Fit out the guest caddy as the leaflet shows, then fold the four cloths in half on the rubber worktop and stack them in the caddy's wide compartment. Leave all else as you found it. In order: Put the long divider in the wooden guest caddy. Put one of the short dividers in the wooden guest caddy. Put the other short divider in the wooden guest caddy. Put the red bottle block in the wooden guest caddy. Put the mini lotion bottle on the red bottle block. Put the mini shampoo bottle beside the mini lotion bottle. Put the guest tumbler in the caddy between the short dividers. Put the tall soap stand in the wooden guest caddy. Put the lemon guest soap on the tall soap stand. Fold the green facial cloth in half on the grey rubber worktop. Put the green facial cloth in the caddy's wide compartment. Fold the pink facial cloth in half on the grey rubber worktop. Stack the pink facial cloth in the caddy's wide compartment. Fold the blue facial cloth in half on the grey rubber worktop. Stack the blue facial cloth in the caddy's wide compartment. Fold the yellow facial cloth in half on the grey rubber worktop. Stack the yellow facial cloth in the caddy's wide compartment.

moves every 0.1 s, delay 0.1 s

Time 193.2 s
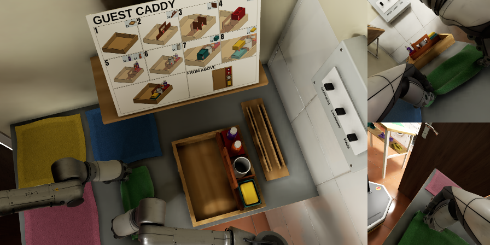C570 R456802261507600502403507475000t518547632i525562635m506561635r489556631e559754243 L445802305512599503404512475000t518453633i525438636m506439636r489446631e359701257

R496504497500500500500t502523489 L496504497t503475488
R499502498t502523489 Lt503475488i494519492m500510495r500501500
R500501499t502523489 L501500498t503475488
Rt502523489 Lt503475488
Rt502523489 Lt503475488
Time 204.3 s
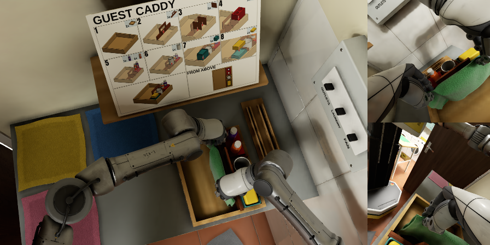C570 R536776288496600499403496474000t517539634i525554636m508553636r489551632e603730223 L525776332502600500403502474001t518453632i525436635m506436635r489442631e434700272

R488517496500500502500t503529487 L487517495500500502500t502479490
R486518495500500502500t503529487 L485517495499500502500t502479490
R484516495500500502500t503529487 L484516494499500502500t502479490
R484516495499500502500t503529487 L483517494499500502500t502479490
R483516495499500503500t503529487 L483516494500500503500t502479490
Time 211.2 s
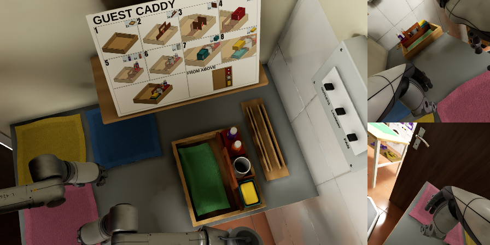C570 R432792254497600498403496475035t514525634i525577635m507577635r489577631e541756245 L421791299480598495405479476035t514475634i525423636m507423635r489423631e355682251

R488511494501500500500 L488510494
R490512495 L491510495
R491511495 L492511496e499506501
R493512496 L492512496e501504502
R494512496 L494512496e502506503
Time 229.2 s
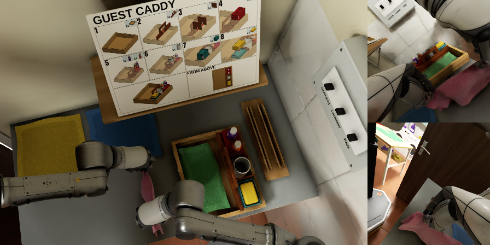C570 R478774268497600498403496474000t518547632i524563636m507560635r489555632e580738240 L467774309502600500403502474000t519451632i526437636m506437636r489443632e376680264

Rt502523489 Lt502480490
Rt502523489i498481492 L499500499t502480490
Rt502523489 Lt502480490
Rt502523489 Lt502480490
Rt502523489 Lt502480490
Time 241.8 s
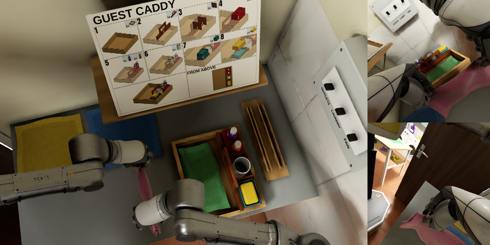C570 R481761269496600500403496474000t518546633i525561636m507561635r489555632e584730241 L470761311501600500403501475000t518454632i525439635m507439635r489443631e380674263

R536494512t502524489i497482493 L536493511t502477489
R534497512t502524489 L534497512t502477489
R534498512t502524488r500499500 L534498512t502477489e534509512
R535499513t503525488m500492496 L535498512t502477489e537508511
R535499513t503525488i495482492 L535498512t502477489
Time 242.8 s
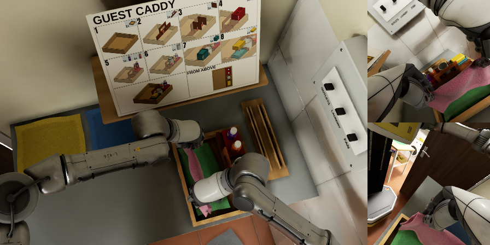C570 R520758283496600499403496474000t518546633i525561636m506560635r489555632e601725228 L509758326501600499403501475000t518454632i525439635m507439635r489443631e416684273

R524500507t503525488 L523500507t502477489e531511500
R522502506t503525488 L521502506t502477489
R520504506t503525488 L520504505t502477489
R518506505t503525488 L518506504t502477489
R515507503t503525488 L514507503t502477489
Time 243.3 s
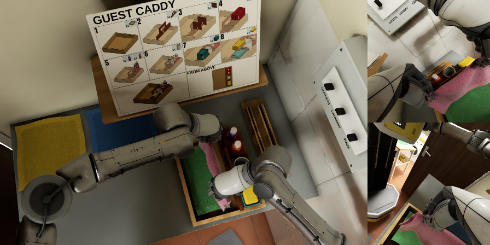C570 R533760287496600499403496474000t518546633i525561636m506560635r489555632e604724224 L522760330501600500403501475000t518454632i525439635m507439635r489443631e430691272

R510505501t503525488 L510505501t502477489
R505502500t503525488 L505502499t502477489
Rt503525488 Lt502477489
Rt503525488 Lt502477489
Rt503525488 Lt502477489
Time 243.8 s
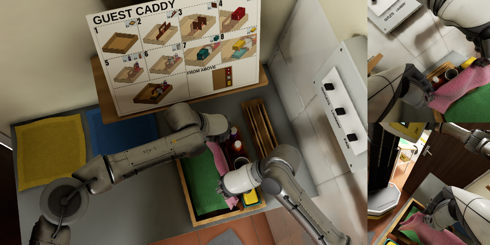C570 R538762288496600499403496474000t518546633i525561636m506560635r489555632e604725223 L527762331501600500403501475000t518454632i525439635m507439635r489443631e434693272

Rt503525488 L499499499t502477489
Rt503525488 Lt502477489
Rt503525488 Lt502477489
R497498499t503525488 Lt502477489
Rt503525488 Lt502477489
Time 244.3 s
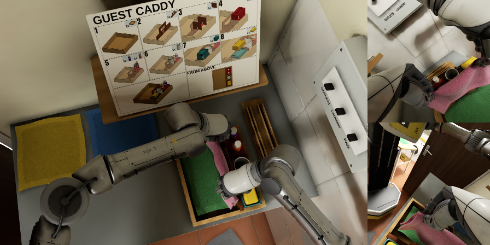C570 R538762288497600499403497474000t518546633i525561636m506560635r489555632e604725224 L527763331501600500403501475000t518454632i525439635m507439635r489443631e434693272

Rt503525488 Lt502477489
Rt503525488 Lt502477489
Rt503525488 Lt502477489
Rt503525488 Lt502477489
Rt503525488 Lt502477489
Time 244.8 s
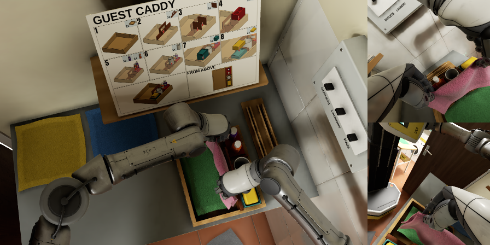C570 R537762288497600499403497474000t518546633i525561636m506560635r489555632e604725224 L527763331501600500403501475000t518454632i525439635m507439635r489443631e434693272

Rt503525488 Lt502477489
R499500499t503525488 L499499498t502477489
R500504500t503525488 L500503500t502477489
R501507501t503525488 L501507501t502477489
R501511502t503525488 L501511501t502477489
R500514502t503525488 L499513501t502477489
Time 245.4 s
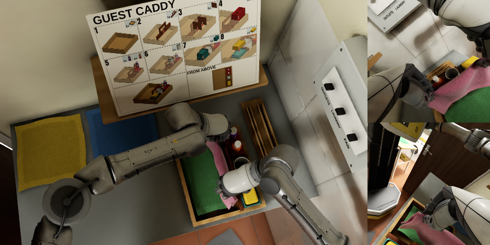C570 R538765289497600499403496474000t518546633i525561636m506560635r489555632e604726224 L527765332501600500403501475000t518454632i525439635m507439635r489443631e436696271

R497514500t503525488 L496514500t502477489
R493513498t503525488 L493513498t502477489
R489513497t503525488 L490512495t502477489e496506501
R487512496t503525488 L487512495t502477489e492503503
R486512495500500501500t503525488 L486513494t502477489
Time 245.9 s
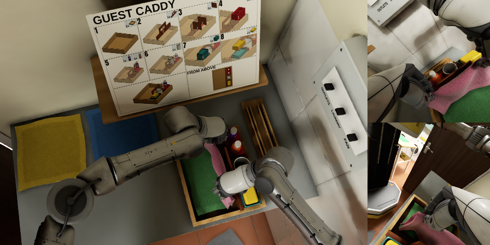C570 R535773289497600499403496474000t518546633i525561636m506560635r489555632e602731224 L525773332501600500403501475000t518454632i525439635m507439635r489443631e433699272

R486513495t503525488 L485513494500500501500t502477489
R485513495500500501500t503525488 L484512495t502477489
R484514494500500501500t503525488 L484513494500500501500t502477489
R484514495500500502500t503525488 L483514494499500502500t502477489
R485514495t503525488e493509503 L485514494499500502500t502477489
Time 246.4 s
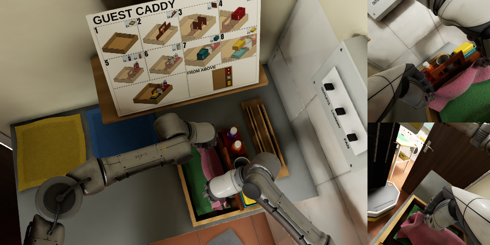C570 R528780287495600499403495474000t518546633i525561636m506560635r489555632e600735224 L518780330500600500403500474000t518454632i525439635m507439635r489443631e427700273

R486515495500500502500t503525488e493509503 L485515495500500502500t502477489
R486515495500500502500t503525488 L486515495500500502500t502477489
R487513496500500502500t503525488 L487513495499500502500t502477489
R488512496499500502500t503525488 L488512495t502476489
R489511496499500502500t503525488 L489510496500500502500t502476489e500505500
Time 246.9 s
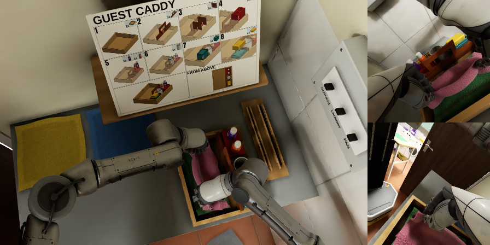C570 R520789285491600498404491474000t518546633i525561636m506560635r489555632e596742224 L509789328496600499403496475000t518454632i525439635m507439635r489443631e422703274

R490509496500500502500t503525488 L490508496500499502500t502476489e500503500
R493506497t503525488 L492506496500500502500t502476489r500501500e502503500
R495504497500500501500t503525488 L495504497t502476489m499508497e503506500
Rt503525488 Lt502476489
Rt503525488 L498499498t502476488
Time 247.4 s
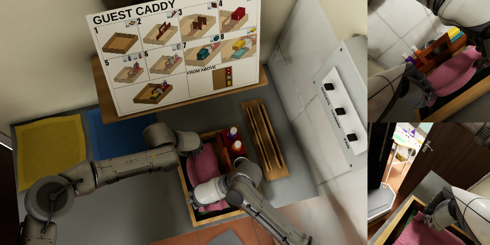C570 R516793284488599497404488474000t518546633i525561636m506560635r489555632e595745224 L506794327493600498404493475000t518454633i525438635m507439635r489444631e422703274

Rt503525488 Lt502476488
Rt503525488 Lt502476488i497518493
Rt503525488 Lt502476488
Rt503525488 Lt502476488
Rt503525488 L498499499t503475488
Rt503525488 L496499499t503475488m500508496r500501500
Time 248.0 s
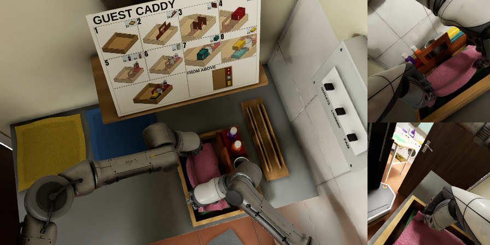C570 R516793284488599497404488474000t518546633i525561636m506560635r489555632e595745224 L506794327493600498404493475000t518454633i524439636m506440635r489444631e421703274

Rt503525488 Lt503475488
Rt503525488 Lt503475488
Rt503525488 Lt503475488
Rt503525488 Lt503475488
R498498499t503525488 L498498498t503475488
R496497498500500499500t503525488 L496497497t503475488
R494497497t503525488 L494496496500499499500t503475488
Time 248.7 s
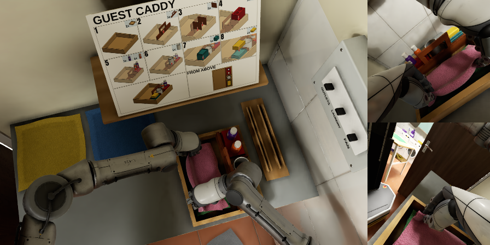C570 R516793284488599497404488474000t518546633i525561636m506560635r489555632e595744224 L504793326493600498404493475000t518454633i524438636m507440635r489445631e420703274

R493496497500500499500t503525488 L494495496t503475488
R495496497t503525488 L495496497500500499500t503475488
R497498498t503525488 Lt503475488
Rt503525488 L499499498t503475488
Rt503525488 Lt503475488
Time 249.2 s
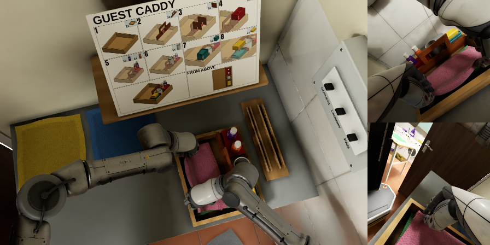C570 R514792283489599497404489474000t518546633i525561636m506560635r489555632e594744225 L503792326494600498404494474000t518454633i524438636m507440635r489445631e418701274

Rt503525488 Lt503475488
Rt502523490i496483493m500493497 Lt502477489i499517493m499507496r500499500
R500498499t501511495i498490496m500497498r500504500 L499498498t501489495i500510496m499503498r500495500
Rt499499500i499498498m500501500r500507500 L500497499t499502500i500502499m500499500r500493500
R500496499t498489501i500505499m500506500r500507499 L500496499t498511502i499495500m500494501r500489500
R500495499501500499500t499492501i500501499m500502500r500506500 L500495498501500499500t498508502i499498500m501497501r500495500
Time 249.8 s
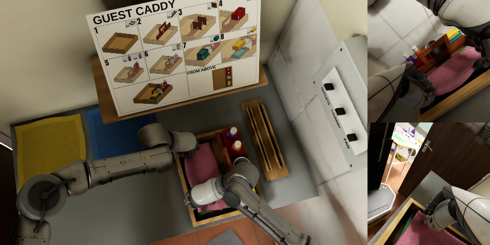C570 R514792283489599497404489474000t518545633i525561636m506561635r489558632e594744225 L503792326494600498404494474000t518455633i526439635m506439635r489441631e418701274

R499493499501500498500t498490501i500505500m500505500r500506500 L499492498501500498500t498511501i500494500m500494500r500494500
R498490499501500498500t499496500i500502500m500502500 L497489499501500498500t499503500i500498500m500499500r500499500
R497485499501500498500t499495500i500506500m500505500r500506500 L496485499501500498500t499504500i500495500m500496500r500495500
R495481498501500497500t500498500i500503500m500502500r500503500 L494482497501500497500t500501500i500499500m500499500r500498500
R491478497501500496500t499495500i500505500m500505500r500506500 L491479496501500496500t499504500i500496500m500496500r500495500
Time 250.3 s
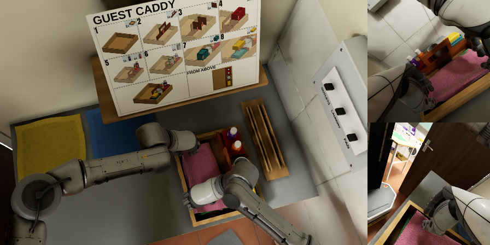C570 R514788283492600498404492474016t516534634i525566635m506567635r489567631e595742225 L503787326497600499403497474016t516466634i525433635m506434636r489433631e415698274

R491482496500500496500t499495500i500505500m500505500r500505500 L491481496501500497500t499505500i500495500m500494500r500495500e487492499
R494490497500500498500r500505500 L495490497500500498500m500495500e495497499
hold
L500499499
hold
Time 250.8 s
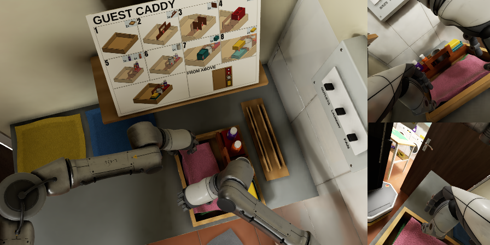C570 R511781282497600499403497474028t515528634i525573635m506573635r489574632e595738228 L500781325502600500403502474028t515471634i525427635m507427635r489427631e409694274

hold
R491499497 L491499496
R483500495t500499500i500501500m500501500r500501500 L483500493t500501500i500499500m500499500r500499500
R474501492 L475501490
R468502490m500502500 L469502488e476493496
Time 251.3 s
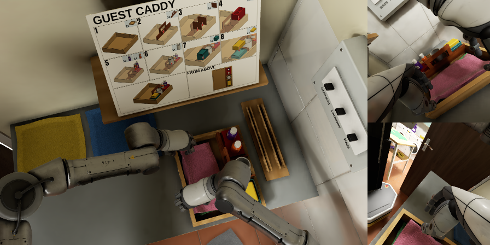C570 R508781282496600499403496474029t515528634i525573635m506573635r489574632e593739229 L497781324501600500403501474028t515472634i525427635m507427635r489426631e406693273

R466503490 L466503486t500501500i500499500m500499500r500499500
R466504490 L467503487
R467505490 L467505487t500501500
R467506490 L467507487
R467507490 L468507488e477500493
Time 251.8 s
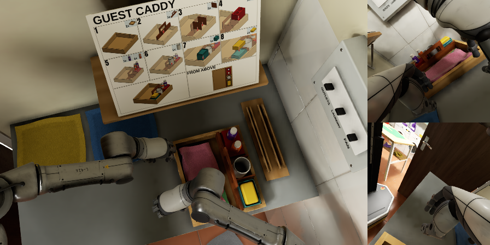C570 R490783277497600499403497474031t515527634i525574635m506575635r489575632e584743235 L480783318502600501403502474031t515473634i525426635m507426636r489425631e391688270

R467507491 L468508488e478501493
R468508491 L468508489
R469509491 L469509489
R474508493 L475509490
R482505495 L482506493
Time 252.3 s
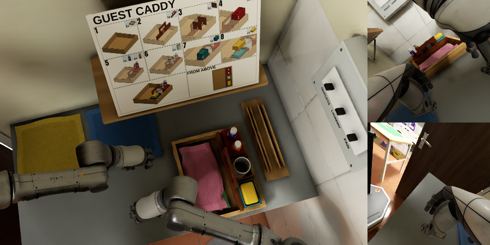C570 R472788273497600499403497474031t515527634i525574635m506575635r489575632e572749239 L462788313502600501403502474031t515473634i525426635m507425636r489425631e377688266

R492502497 L492503495
R499500498500499501500
L502499498
hold
hold
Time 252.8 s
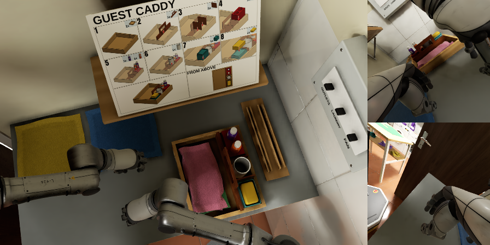C570 R467790272496600499404496474031t515527634i525574635m506575635r489575632e568750240 L457790311502600500403502474031t515473634i525426635m507425636r489425631e373689264

hold
hold
R502500499 L502499498
hold
hold
hold
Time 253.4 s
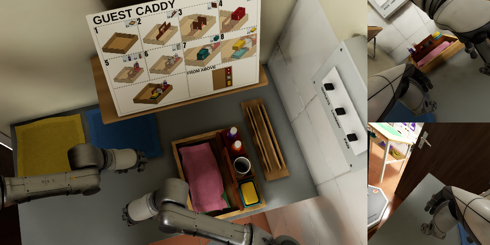C570 R468790272496600499404496474031t515527634i525574635m506575635r489575632e569751240 L457790311502600500403502474031t515473634i525426635m507425636r489425631e373689264

L501499498 B501500500
B507503500
R500499499 B518509500
B529515500
B536518500
L498502502 B537519500
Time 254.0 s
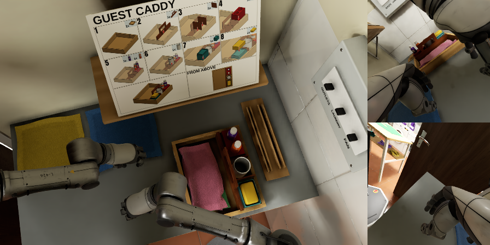C570 R465790281496600499404496474031t515527634i525574635m506575635r489575632e564751252 L454790320501600501403502474031t515473634i525426635m507425636r489425631e369689276

B534518500
B526514500
R502497494501500500500 B515507500
hold
hold
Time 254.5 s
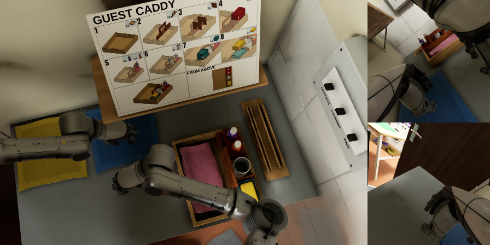C570 R458790296497600499404496474031t515527634i525574635m506575635r489575632e560750264 L447790336502600500403502474031t515473634i525426635m507425636r489425631e364688288

hold
R499500501
hold
hold
hold
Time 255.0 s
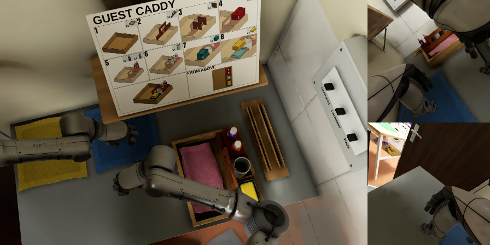C570 R458790296496600499404496474031t515527634i525574635m506575635r489575632e560750264 L448790336502600500403502474031t515473634i525426635m507425636r489425631e364689288

hold
hold
hold
R498502508 L498502507
R495504518 L496504517501500500500
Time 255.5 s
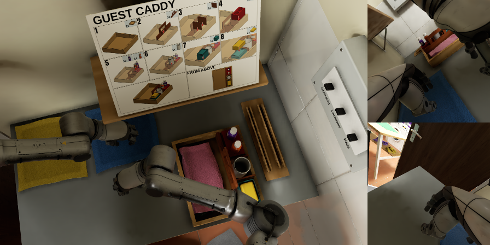C570 R459790296496600499404496474031t515527634i525574635m506575635r489575632e560750264 L448790335502600500403502474031t515473634i525426635m507425636r489425631e364689288

R492507528 L493507526
R491509533 L491509532502500501500
R491510533501501500500 L491510532502500501500
R492510531 L493510531503500501500
R493510529501501500500 L493510528e515524506
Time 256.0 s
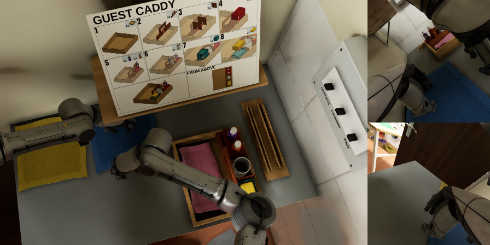C570 R455795311496600499404496474031t515527634i525574635m506575635r489575632e550749269 L444795350501600502403502475031t515473634i525426635m507425636r489425631e365702290

R493510527 L494510526503500500500e516524506
R494511525 L494511525e517526505
R494512523 L494512523501500501500e521525505
R496511516 L496511516501500501500
R498510508 L499510508
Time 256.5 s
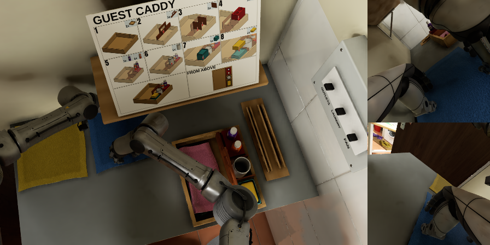C570 R450802327496600498403496475031t515527634i525574635m506575635r489575632e535747274 L440802367501600505403502475031t515473634i525426635m507425636r489425631e374716292

R500507502 L500507502
R501504500 L501503499
L501501499
R501501499 L501501499
Rt500498500
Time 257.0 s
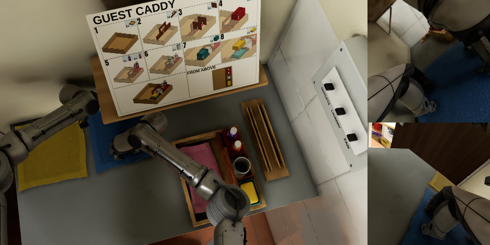C570 R450805329497600499403496475031t515528634i525574635m506575635r489575632e533747274 L440805368501600506403502475031t515473634i525426635m507425635r489425631e376718292

Rt500498501
Rt500500501m500499500r500498500 Lt500498500i500501500m500502500r500502500
Rt500503500i500498500r500497500 Lt500495499i500502500r500505500
Rt501514497i499492499m500496499r500495500 Lt501490498i500505499m500503499r500506500
Rt502523493i499486497m500493498r500496500 Lt501485496i499508498m500504498
Rt502526492i498486496m500492498r500496500 Lt501485496i499509498m500504498
Rt501519493i499490496m500493498r500496500 Lt501482494i499511497m500505498r500501500
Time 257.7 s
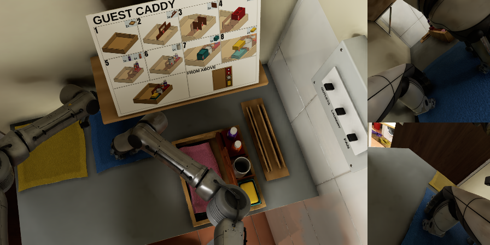C570 R450805329497600499403497475009t517542631i524565634m506570634r489570632e533747274 L440805369501600506403502475018t516463632i525429635m507429634r489431631e376718292

Rt499506499i499495499m500496500r500496500 Lt500487496m500504499r500501500
Rt499505499i500495499m500497500 Lt500486495i499511497m500506499r500502500
Rt499503499r500497500 Lt500490496r500503500
Rt499507497i500492498m500496499r500497500 Lt500488495i499511497m499506499r500503500
Rt499505499i499494499m500497500r500497500 Lt500487495i499512497m499506499r500503500
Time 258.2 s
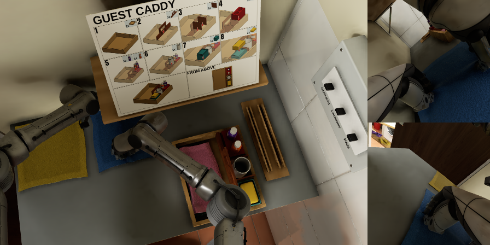C570 R450805329496600499403496475001t518547630i524563633m506565633r489565632e533747274 L440805368501600506403502475002t518453630i524434634m507434633r489433631e376718292

Rt500510496i499491497m500496499 Lt500486494i498513496r500503500
Rt500511496i499491497r500498500 Lt501485494m500506498
Rt501516494i499488496m500495499r500498500 Lt501484493i498514495m500507498r500503500
Rt501516493i498487496m500495499 Lt501484493
Rt501517492i498487495r500498500 Lt501483493m500507498
Rt501518492i498485495m500494498r500497500 Lt501483493i498515495r500501500
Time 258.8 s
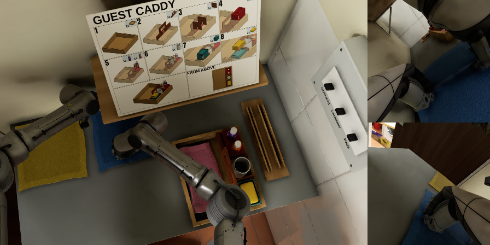C570 R450805329496600499403496475000t518548631i524562634m506561634r489561632e533747274 L440805368501600506403502475001t518453630i524435635m506435635r489438631e376718292

Rt501518492 Lt501483492m500508497r500501500
Rt501519492 Lt501482492i498516495
Rt501519491i497485494m499493498r500498500 Lt501482492i498516494r500502500
Rt501519491 Lt501482492m500508497
Rt502519491i497484494 Lt501481492i498517494m500509497
Rt502519491r500498499 Lt501481492
R501499499t502520491m500494497 L500498499t501481491
R501495499t502520491i498483493 L500494499t502480490i499518493m499509496r500501500
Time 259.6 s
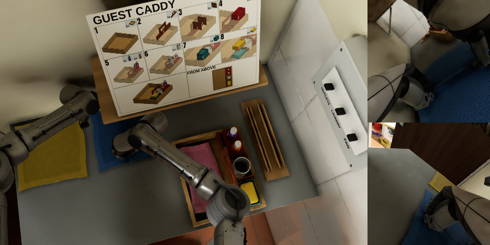C570 R450805329496600499403496475000t518549631i524561635m506559634r489557632e533747274 L440805368501600506403502475001t518453631i524435635m507436635r489441632e376718292

R501490498t501519491 L500489498t502480490m499509496
R501486496t501516492m500496498r500499500 L501484496t502480490m499509496
R502484494t501515492m500497499 L502483493t502480490r500501500
R503485491t501515492 L502484491t502480490
R504487486t501515493i497483493 L504487486499500500500t502480490e496489500
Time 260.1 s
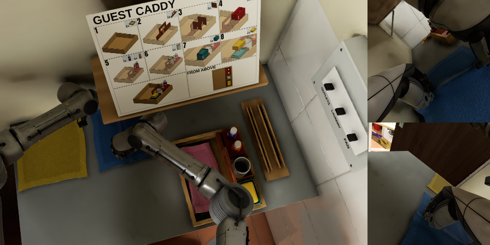C570 R450800328497600499403497475000t520554630i525560635m506555632r489555631e536746275 L440800367501600506403502475000t518453631i526435636m506437635r489442632e373714292

R505489480t498491505i500496500m500503503r500497500 L505488480t502480490e493486499
R506489475t498492505i499495500m500501503r500500501 L506489475t502480490e490484497
R507489473t498492503i498497499m500503502r500501500 L507488472499500500500t502480490e491483497
R506489472t500509497i497489496m500498499 L507488472t502480490
R506488474t501514495i498489496m500496498r500501500 L506487475t502480490
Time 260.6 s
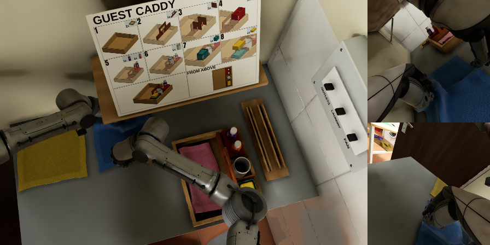C570 R453793317497600500403497475000t518547634i525558636m506556635r489555632e545747272 L442793357501600504403502475000t518453631i526436636m506437635r489442632e367703290

R504491485t500505499i499495499m500498500 L504491485t502480490
Rt500501500i499496499m500500501 Lt502480490
Lt502480490
Rm500499500 Lt502480490
Lt502480490
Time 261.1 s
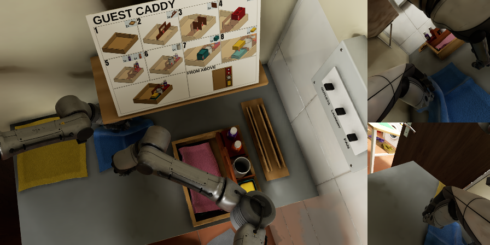C570 R454790311497600500403497475000t518547634i525558636m506556635r489556632e550747270 L444790350501600504403502475000t518453631i526436636m506437635r489442632e364698289

L501498497t502480490
Lt502480490
Rt500502499i500497499 Lt502480490
Lt502480490
Lt502480490
Lt502480490
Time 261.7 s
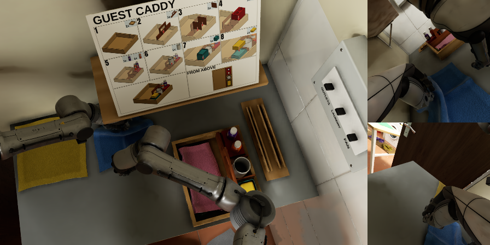C570 R454790311497600499403496475000t518546634i526557636m506555635r489556632e550747270 L444790350501600504403502475000t518453631i526436636m506437635r489442632e364698289

R500500500t500501499m500501500 Lt502480490
R499501503t500499500i499498499r500501500 L500499500t502480490
R499503507t499495500i500503500m500505500r500505500 L500499503t502480490
R498505511m500502500r500503500 L500500505t502480490
R497506512t499495500m500504500r500505500 L499500506t502480490
R497506512t500498500i499501499m500501500r500501500 L499500506501500500500t502480490
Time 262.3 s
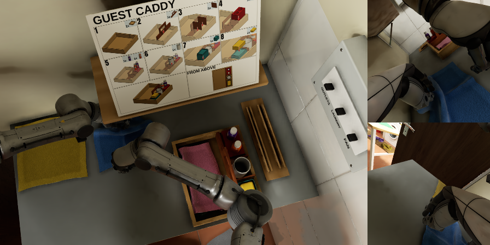C570 R453792314497600499403496475000t517543634i526559636m506558635r489559631e547747271 L443790352501600504403502475000t518453631i526436636m506437635r489442632e365699289

R498506512t499496500i499503499m500505500r500504500 L499500505t502480490
R498506512t500499500i499502499m500502500r500501500 L499501506t502480490
R498506512t499496500i500505500m500505500r500504500 L499503508t502480490
R498506513t500499500i500502500m500502500r500502500 L498504510t502480490
R498506513t499495500i500505500m500505500r500505500 L499504510t502480490
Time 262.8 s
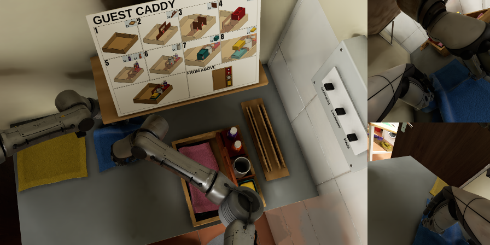C570 R451796322497600499403496475007t517539634i525562635m506562635r489562631e541747273 L442792356501600504403502475000t518453631i526436636m506437635r489442632e366703290

R498506512t500498500i500501500m500501500r500502500 L498504508t502480490
R498508509t499495500i500505500m500504500r500505500 L499502505t502480490
R499510507t499494500i500507500m500506500r500507500 Lt502480490
R499511504t499491500i500509500m500509500r500509500 L501499499t502480490
R500511501 Lt502480490
